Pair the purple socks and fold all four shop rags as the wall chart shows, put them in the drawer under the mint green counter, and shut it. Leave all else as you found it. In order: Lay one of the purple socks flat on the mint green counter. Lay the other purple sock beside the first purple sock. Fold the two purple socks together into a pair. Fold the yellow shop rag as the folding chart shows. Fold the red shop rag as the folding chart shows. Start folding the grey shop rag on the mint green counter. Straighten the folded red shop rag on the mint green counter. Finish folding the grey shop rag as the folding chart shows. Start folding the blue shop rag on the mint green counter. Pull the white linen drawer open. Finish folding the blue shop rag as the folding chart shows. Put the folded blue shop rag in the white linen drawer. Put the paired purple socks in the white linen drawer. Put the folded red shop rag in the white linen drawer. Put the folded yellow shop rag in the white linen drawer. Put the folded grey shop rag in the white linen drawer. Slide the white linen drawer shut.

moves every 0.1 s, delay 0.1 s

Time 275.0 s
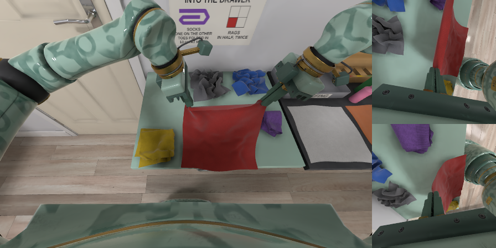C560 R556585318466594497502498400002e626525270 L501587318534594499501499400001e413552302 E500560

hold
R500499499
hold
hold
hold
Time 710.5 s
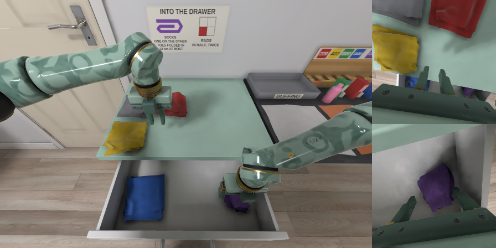C549 R540630285500600500600500501092e600536292 L474591331499600503600501501026e409538297 E500549

R500474500 L514501529506500501500
R500473500 L515501529506500501500
R500473500 L515502529506500501500
R500473500500501500495 L515502529506501501500
R501472500 L515503530506500501500
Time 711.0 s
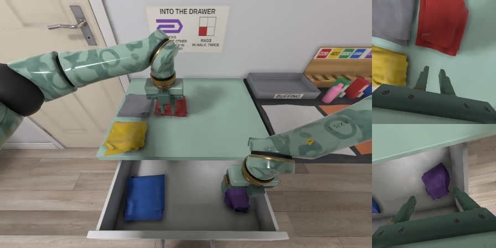C549 R540616285500600500600500501092e603527289 L481592346497599512600503501026e421537301 E500549

R504471500500500500491 L515505532506500502500
R507470501 L516507532506500502500
R510469502499500500490 L516508532505500502500
R512471502 L513508528505500502500
R514475502500500500497 L511508523504500502500
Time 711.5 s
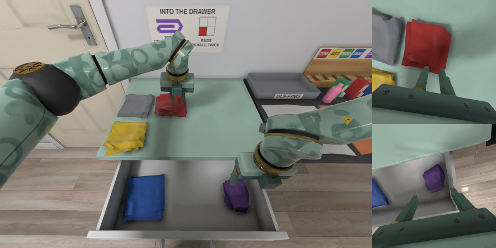C549 R543601285500600500600500500080e609517282 L489595362493598521600507501026e438538303 E500549

R517480502500502499500 L508508516503500502500
R520483502500504499500 L506509512
R523485502500506500500 L504509509502500501500
R526486503500507500495e524509471 L503508507
R527488503500508499500e522513473 L503507505
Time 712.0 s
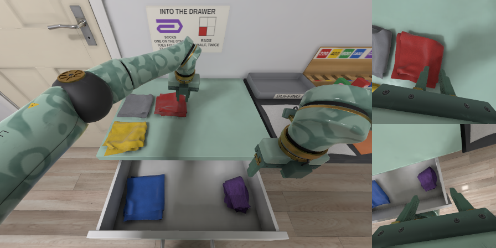C549 R552591287499600500600501496077e619514269 L493600371490597524600510501026e452541301 E500549

R525490502500508499500e517512476 L502507505501499500500
R519493501500507499500e513512482 L502505503
R513495501500505499500 L501502502501500500500
hold
R502499500500501500497
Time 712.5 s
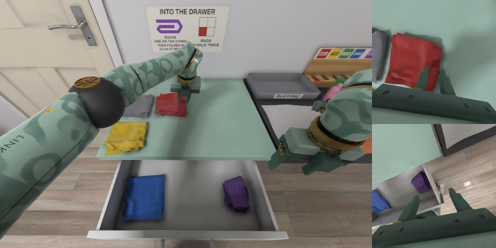C549 R563586288500600500599500483072e628520258 L494603373490596525599510502026e457543300 E500549

R500499500500500500500
hold
R500500500
R500500499
hold
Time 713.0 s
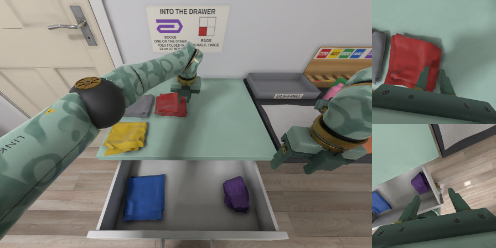C549 R564586288500600500599500483069e628520258 L494603373490596526599510502026e457543300 E500549

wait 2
L500501499
L500503499
L500506500
L501508500
L501508499
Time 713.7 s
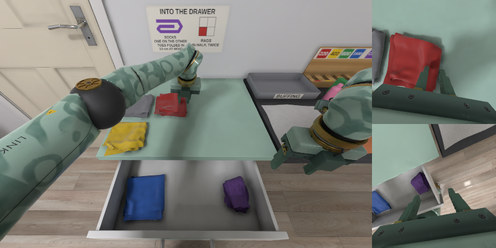C549 R564586288500600500599500483069e628520257 L494604373490596526599510502026e458544300 E500549

L501507499
L500506500
L500505500
L500503500
L500503499
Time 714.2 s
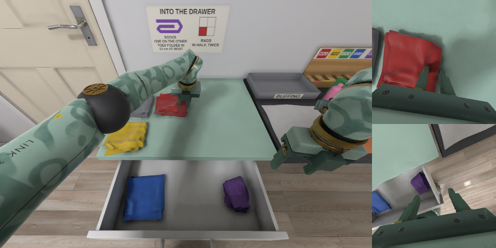C549 R564586288500600500599500483069e628520257 L494608373490596526599510502026e459546299 E500549

hold
hold
hold
L499501500500500500492
L498501500500500500490
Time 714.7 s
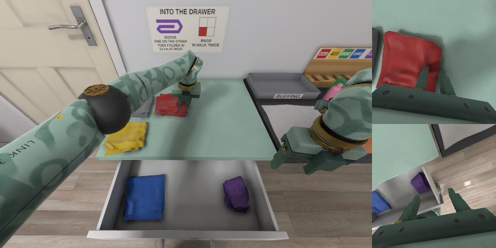C549 R564586288500600500599500483069e628520258 L494608373490596526599510502026e459547299 E500549

L498501499500500500496
L497502499500500500492
L496502500
L495502500500500500497
L495502500
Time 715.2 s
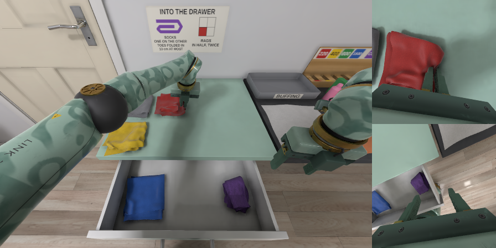C549 R564586288500600500599500483069e628520258 L493608373489596526599510502007e458547300 E500549

L495502500
L496502500
hold
L497502500
hold
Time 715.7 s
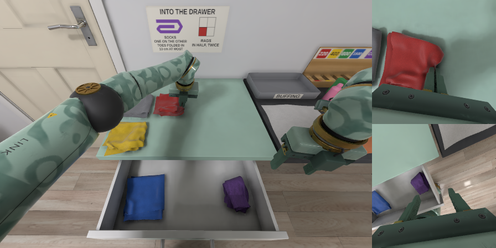C549 R564586288500600500599500483069e628520258 L492608373490596526599510501002e455547301 E500549

hold
hold
L499500499
L499499499
L500497499500501500500
